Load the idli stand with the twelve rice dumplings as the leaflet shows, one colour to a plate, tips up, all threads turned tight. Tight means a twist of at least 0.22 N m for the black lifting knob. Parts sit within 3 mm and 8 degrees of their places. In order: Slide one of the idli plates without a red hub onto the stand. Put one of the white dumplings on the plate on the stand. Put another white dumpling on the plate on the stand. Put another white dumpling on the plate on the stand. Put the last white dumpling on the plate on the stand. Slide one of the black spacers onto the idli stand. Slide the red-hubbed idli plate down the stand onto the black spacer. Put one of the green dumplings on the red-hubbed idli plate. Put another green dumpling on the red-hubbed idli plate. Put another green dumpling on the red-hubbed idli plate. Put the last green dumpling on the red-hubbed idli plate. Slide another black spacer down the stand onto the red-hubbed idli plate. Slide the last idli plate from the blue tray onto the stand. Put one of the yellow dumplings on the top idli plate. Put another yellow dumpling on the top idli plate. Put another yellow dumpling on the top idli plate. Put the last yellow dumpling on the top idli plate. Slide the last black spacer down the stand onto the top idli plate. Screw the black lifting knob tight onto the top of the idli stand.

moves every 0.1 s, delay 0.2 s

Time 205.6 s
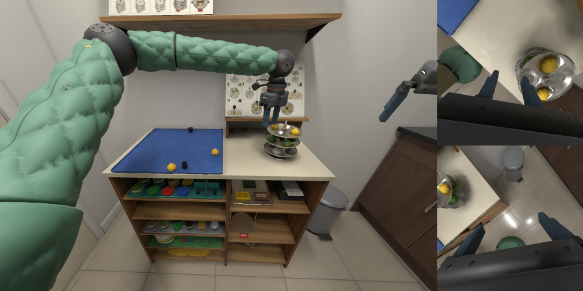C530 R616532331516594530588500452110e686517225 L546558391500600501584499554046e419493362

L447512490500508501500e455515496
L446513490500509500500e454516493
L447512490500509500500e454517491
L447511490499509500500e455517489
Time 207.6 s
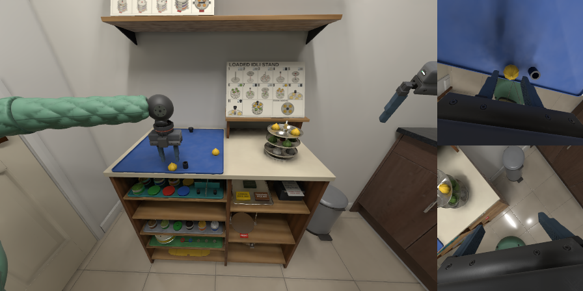C530 R617532332516594530588500452110e687517225 L450588374500600500600500501046e334530324

hold
hold
L501499499
hold
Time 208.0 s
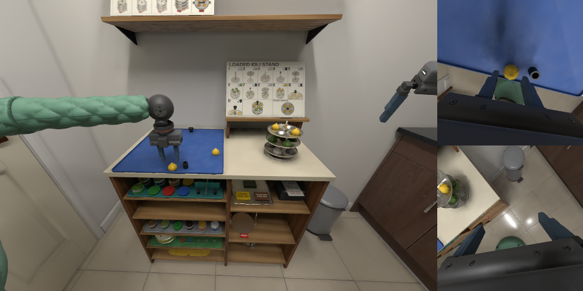C530 R617532332516594530588500452110e687517225 L450588374500600500600500501046e334530324

L501499499
hold
hold
hold
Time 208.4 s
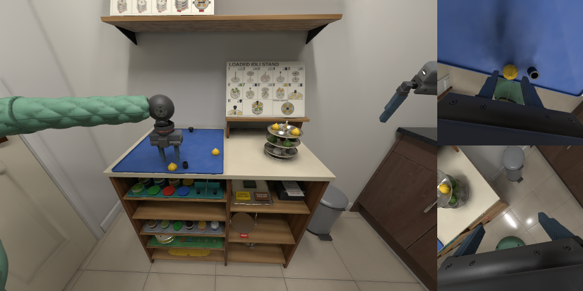C530 R617532332516594530588500452110e687517225 L450588374500600500600500501046e334530324

L500505499500497500500
L500511499500493500500
L500514499500492499500
L500514499500492499500
L500513498501492500500
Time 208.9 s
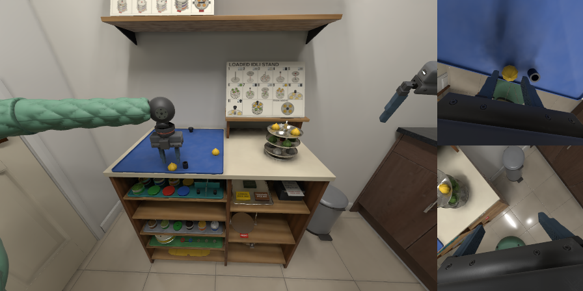C530 R617532332516594530588500452110e687517225 L451591374500600500600500508046e334532325

L500508498501494500500
L500504499500497500500
hold
hold
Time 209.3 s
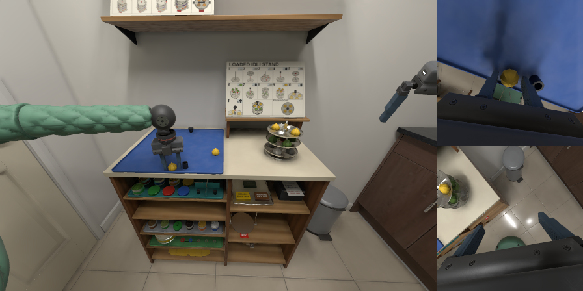C530 R617532332516594530588500452110e687517225 L451596373500600500598500518046e334533325

L499498499500500500497
hold
hold
L500499499500500500497
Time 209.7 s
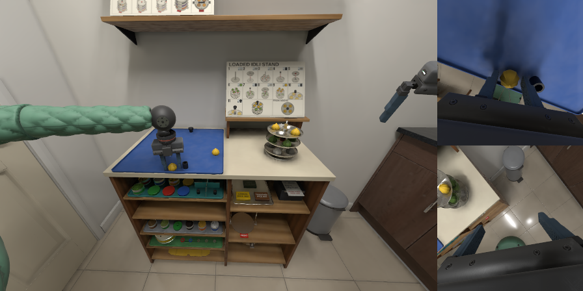C530 R617532332516594530588500452110e687517225 L451597373500600500598500518043e334533325

hold
L500499500500500500497
hold
hold
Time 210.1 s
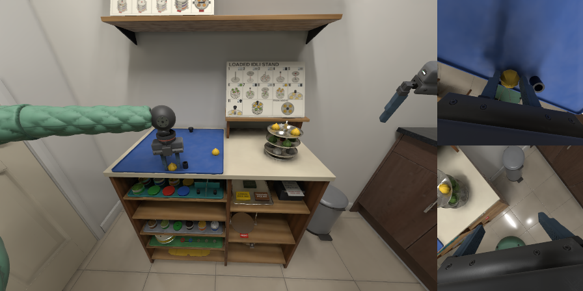C530 R617532332516594530588500452110e687517225 L451597373500600500598500518038e334533325

hold
L500499499500500500497
L500499499500500500496
hold
hold
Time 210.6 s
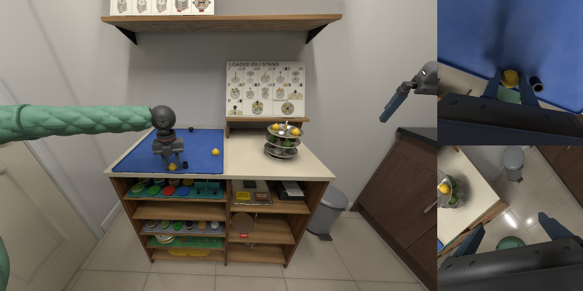C530 R617532332516594530588500452110e687517225 L451597374500600500598500518035e334533325

L500485499
L503471499501501500500e505487502
L517465502501503500500
L532466505500506500500
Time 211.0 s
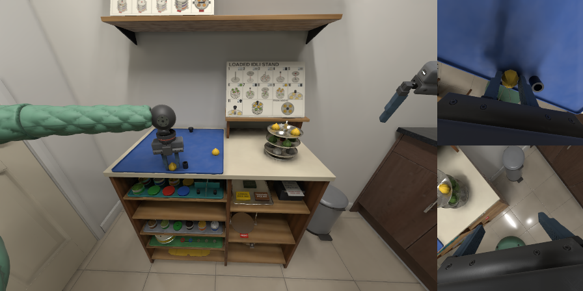C530 R617532332516594530588500452110e687517225 L451593374500600500598500518034e335531325

L543474508499509500500
L548483509500510500500e543475536
L552487509500510500500e547475536
L551487508500510500500e548479534
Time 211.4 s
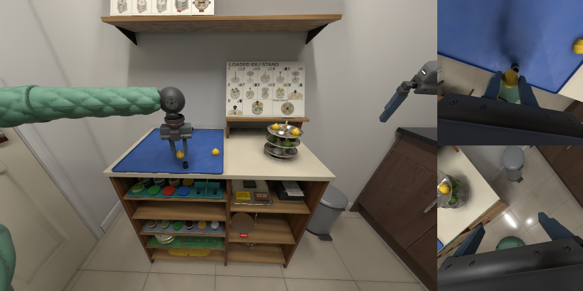C530 R617532332516594530588500452110e687517225 L468580377500600500600500505034e349520337

L550487508501510500500e547484532
L551486509501510499500e549486530
L551487509500510499500e550488528
L549487509500510500500e549490525
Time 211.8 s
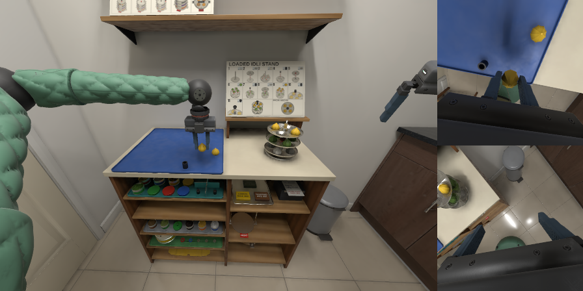C530 R617532332516594530588500452110e687517225 L488575380500600500600500492034e369511350

L550486509500510499500e551491524
L551487509500510499500e552493522
L550487509501510499500e552495520
L549487509501510500500e551497518
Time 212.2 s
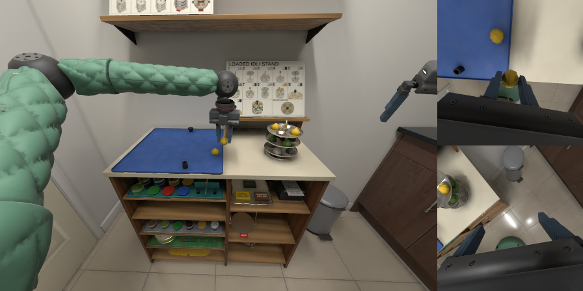C530 R617532332516594530588500452110e687517225 L511570385500600499597500477034e390506359

L550486510500510500500e554498517
L549487509500510499500e552499514
L551487509501511499500e554499512
L549487509501510499500e554501510
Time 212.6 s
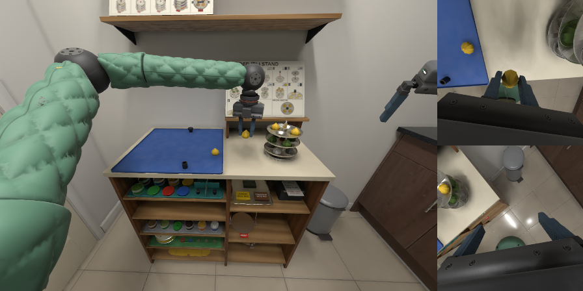C530 R617532331516594530588500452110e687517225 L533564389499600499593500462034e412504365

L549487509500510499500e555503508
L548489509500510500500e554504506
L542499508501508500500e549509506
L533511506501506499500e539514507
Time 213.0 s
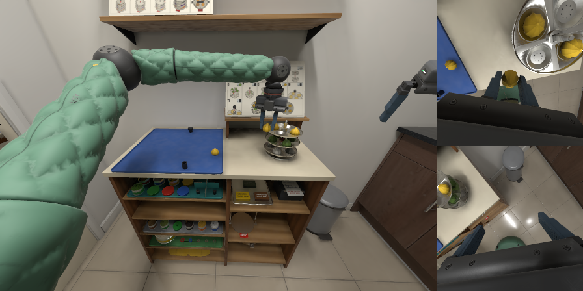C530 R616532331516594530588500452110e686517225 L555559393500600499585500448034e434503368

L517518503501504499500e524514506
L505517501
L498509499
L498502499
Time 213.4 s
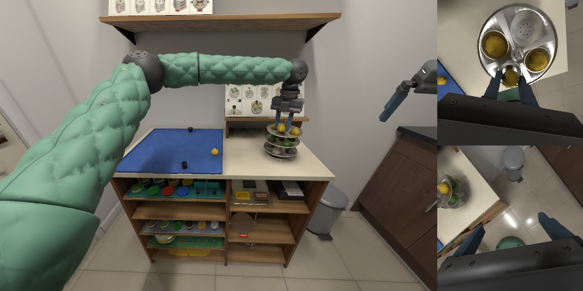C530 R616532331516594530588500452110e686517225 L567565396500600500581500441034e443506370

hold
hold
hold
hold
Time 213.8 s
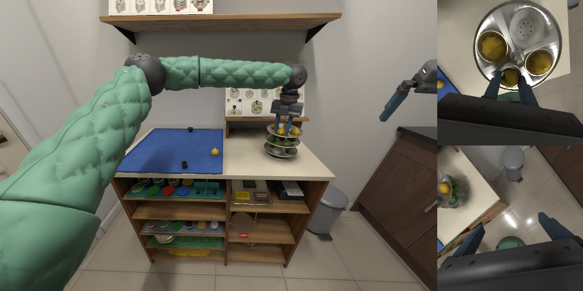C530 R616532331516594530588500452110e686517225 L567567396500600500581500441034e443507370

L497498499
L497498499
hold
hold
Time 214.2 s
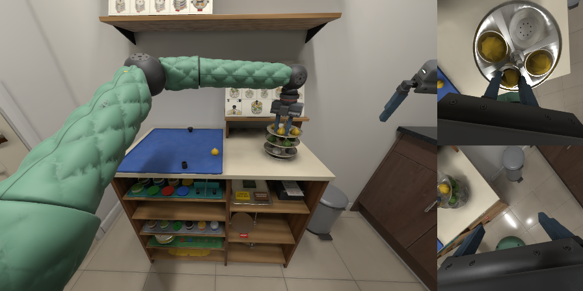C530 R616532331516594530588500452110e686517225 L567567396500600500581500441034e442507370

L498499500
L498500500500500500512
hold
hold
hold
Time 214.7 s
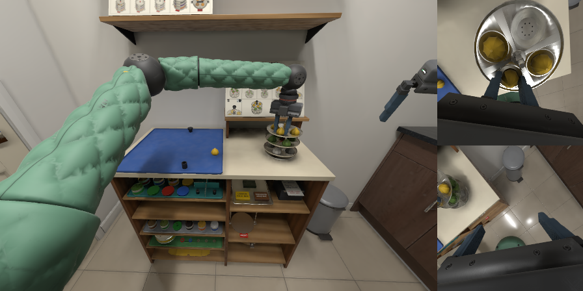C530 R616532331516594530588500452110e686517225 L567567396500600500581500441040e442507370

L499496499
L498485499
L496474499500498500500
L488473500500493500500e497490496
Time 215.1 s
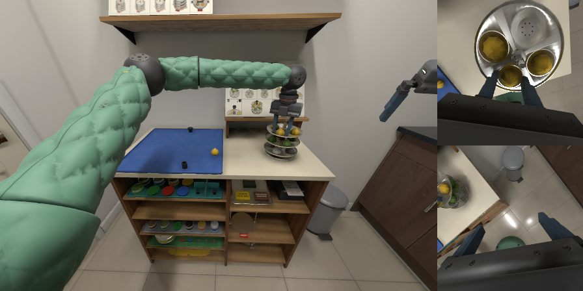C530 R616532331516594530588500452110e686517225 L567566396500600500581500441046e442506370

L480481501500487500500e489490496
L474493501500483500500e484496498
L473504501500482500500e483502500
L473508502500481500500e482503500
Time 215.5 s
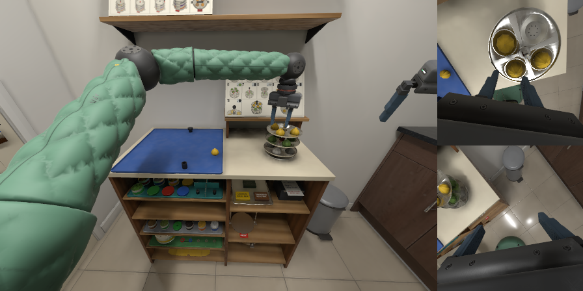C530 R616532331516594530588500452110e686517225 L561557396500600500588500453046e436502368

L474508502500482500500e483502500
L474508501500482500500e482502499
L473508501500482500500e482503499
L473509501500482500500e482503499
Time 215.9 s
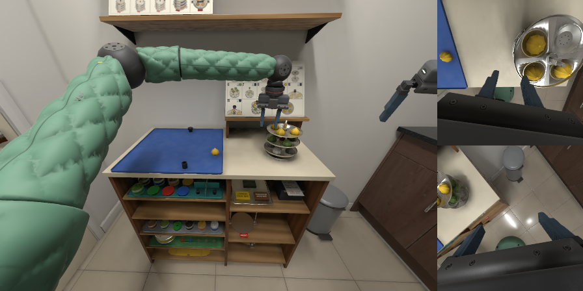C530 R616532331516594530588500452110e686517225 L550561397500600500598500479046e425501366

L472509502500481500500e482503499
L473508502499482500500e483503498
L473508501499482500500e483503498
L473508501500482500500e483503498
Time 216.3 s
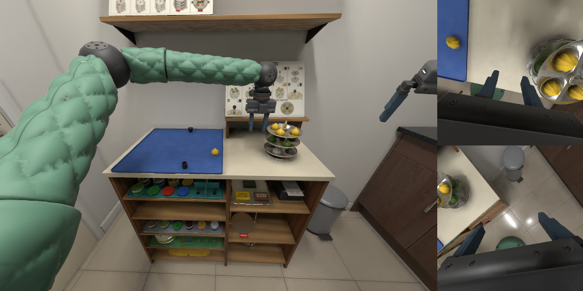C530 R616532331516594530588500452110e686517225 L539566398500600500600500507046e415501365

L473508501500482500500e483503497
L473509502500482500500e484504497
L473508502500482500500e484504497
L473508502500482500500e483504497
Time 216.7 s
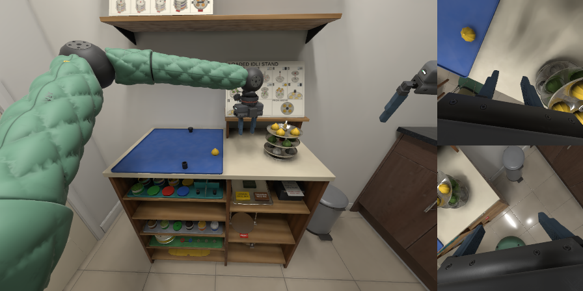C530 R617532331516594530588500452110e686517225 L528570399500600500594500534046e405500362

L473508501500482500500e484504497
L474509501500482500500e485504496
L474509501500482500500e485504496
L473508501500482500500e485504496
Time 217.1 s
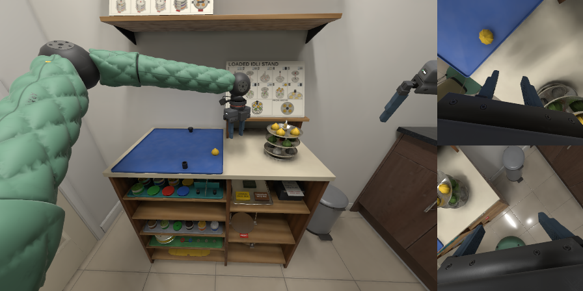C530 R617532331516594530588500452110e687517225 L516574401500600500581500559046e396501359

L473507502500482500500e484505496
L473508501500482500500e485506496
L473509502500482500500e485505495
L475509501500483500500e486504495
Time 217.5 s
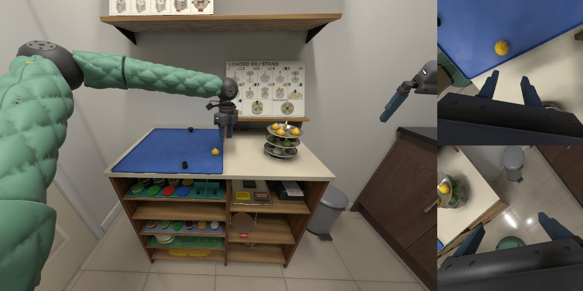C530 R617532331516594530588500452110e687517225 L505579401500600500562500579046e387502356

L477511501500484500500
L485514501500490500500
L492517500500495500500
L497511499
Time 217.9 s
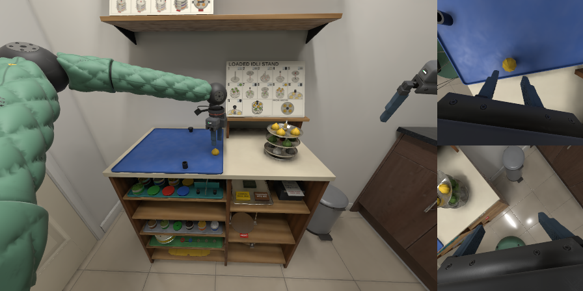C530 R617532331516594530588500452110e687517225 L495583402500600500541500591046e380504353

hold
hold
hold
hold
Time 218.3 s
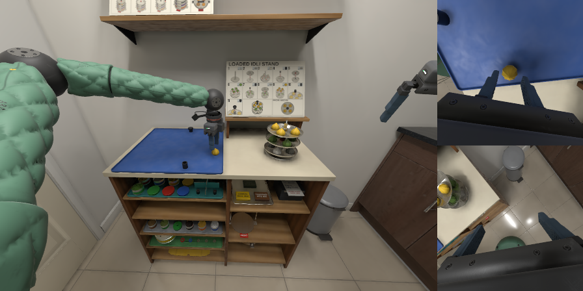C530 R617532331516594530588500452110e687517224 L494588402500600500538500592046e380505354

L499499500
L500499500
L500499499
hold
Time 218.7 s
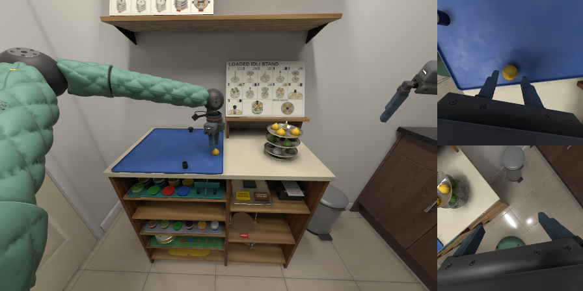C530 R617532331516594530588500452110e687517225 L494588403500600500539500592046e380505354

hold
hold
L499509499500498500500e507503505
L500519499500496500500e508506507
L500520499500496500500e508508508
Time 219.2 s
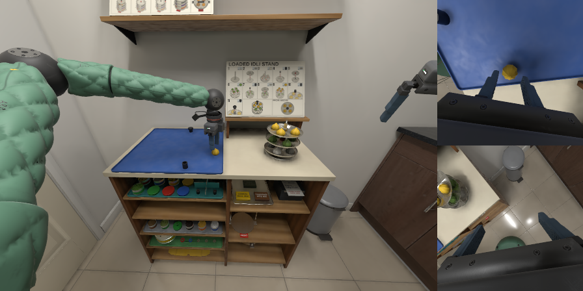C530 R617532331516594530588500452110e687517225 L494589402500600500537500593046e381505354

L500515499500497500500
L499507499
hold
L499499499
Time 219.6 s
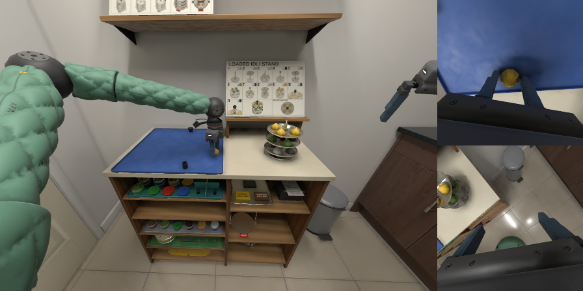C530 R617532331516594530588500452110e687517224 L495596402500600500533500594046e382507355

L499499499500500500497
L499499500500500500496
hold
L499499499500500500497
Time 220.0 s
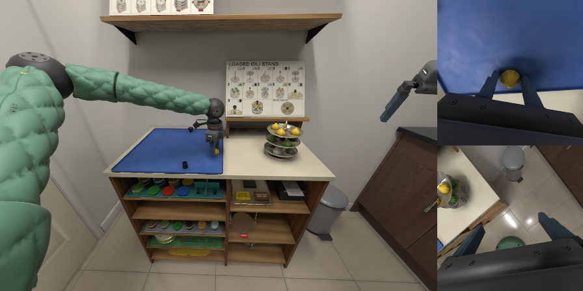C530 R617532331516594530588500452110e687517225 L495596402500600500533500594041e382507356

hold
L499498499500500500497
hold
hold
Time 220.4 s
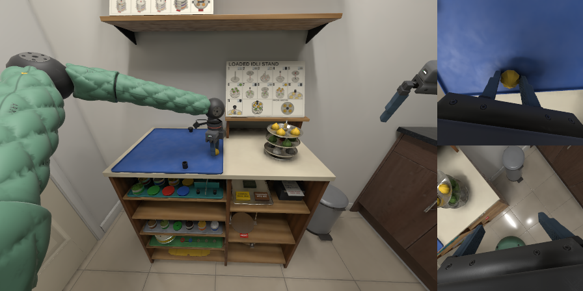C530 R617532331516594530588500452110e687517224 L495596402500600500533500594037e382507356

L499499500500500500497
hold
L499499499
hold
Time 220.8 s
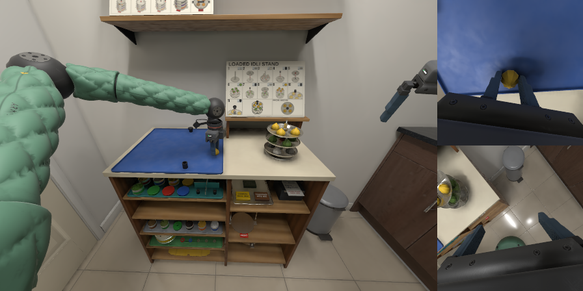C530 R617532331516594530588500452110e687517224 L495596402500600500533500594034e382507356

L499499499500500499497
L499498499500500499496
L499496499
L500485500
L502472500500498500500e507490499
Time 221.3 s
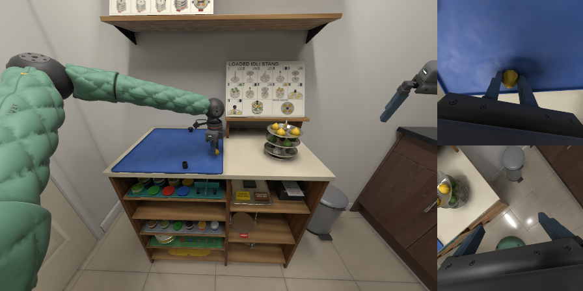C530 R617532331516594530588500452110e687517224 L495596402500600500533500594031e381507356

L514463502500494500500e517483501
L527462504500490500500e530482506
L538468507500485500500e541483510
L545475508500482500500e548485512
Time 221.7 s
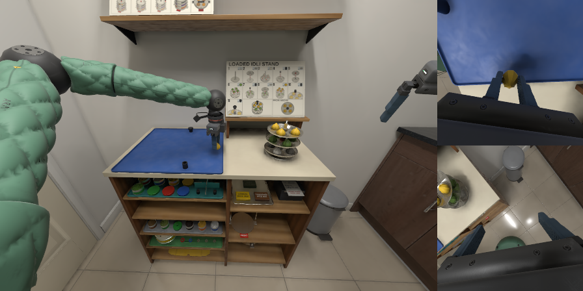C530 R617532331516594530588500452110e687517224 L499584403500600500527500596031e387501355

L547479508500482500500e551487512
L547479508500482500500e552488511
L546478508501482500500e552490509
L547478508501481500500e553492508
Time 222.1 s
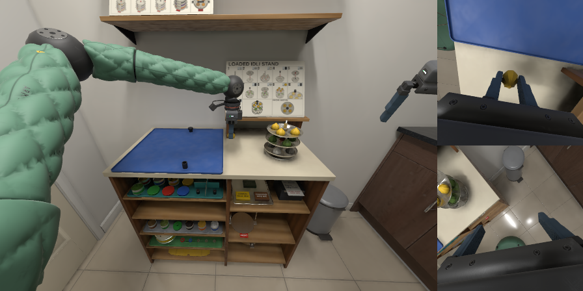C530 R617532332516594530588500452110e687517225 L519574407500600499502501600031e407493358

L548478509500481499500e555493506
L546479509500482499500e554494504
L546479508501482500500e555496503
L547477508501482500500e557497501
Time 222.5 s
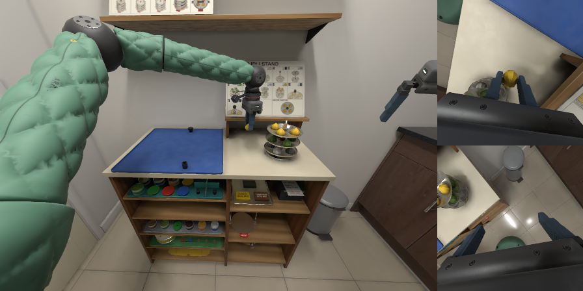C530 R616532331516594530588500452110e686517225 L542564411500600499470501596031e428488359

L547478508500482499500e557500500
L546480508500482499500e557503499
L547488505501482500500e558508499
L547498502501483500500e558512499
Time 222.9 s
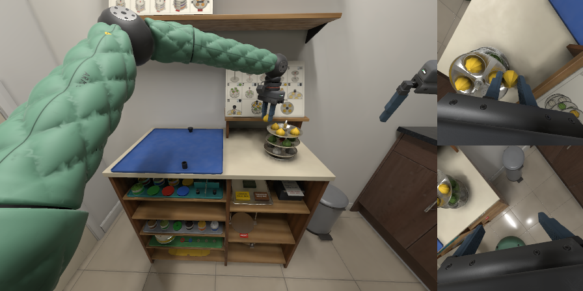C530 R616532331516594530588500452110e686517225 L561556415500600499448501586031e450485358

L536516496501489500500e544517502
L522528492501495499500e528518505
L511528492500498499500e518517506
L505519493
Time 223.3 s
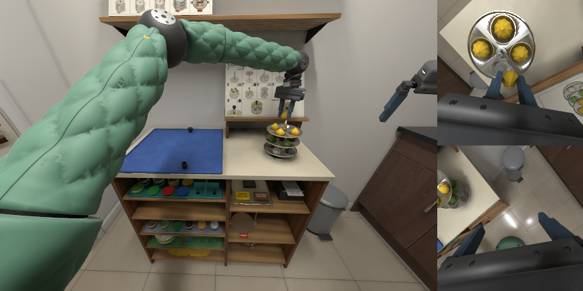C530 R616532331516594530588500452110e685517225 L578559415499600500432499573031e466489358

L502508496
L500501498
hold
hold
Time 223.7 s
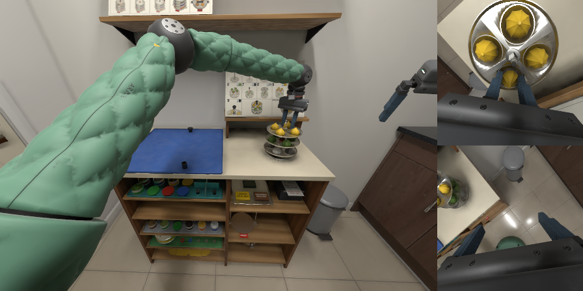C530 R616532331516594530588500452110e686517225 L581567413500600500431500572031e468491358

hold
hold
L498498499
hold
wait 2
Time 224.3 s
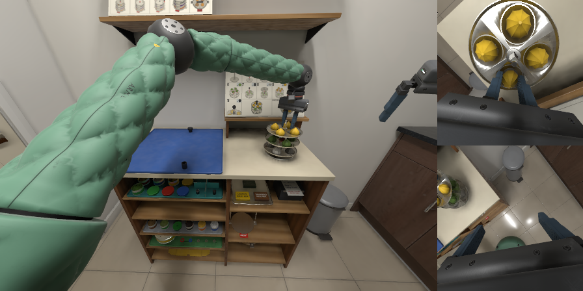C530 R616532331516594530588500452110e686517225 L581567413500600500431500572031e467491359

L498499498
L497500498500500500515
hold
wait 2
L499496499
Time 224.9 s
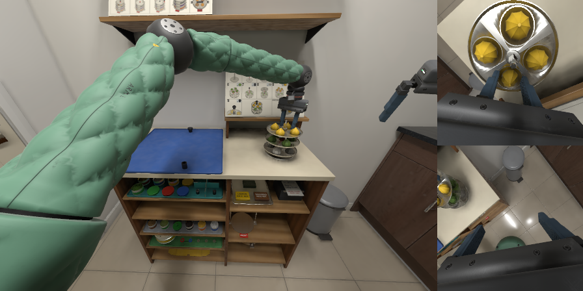C530 R616532331516594530588500452110e686517225 L581567412500600500431500572046e467491359

L499485499
L497471499e507497496
L489462496500504500500e500491494
L479462492499509501500e491491496
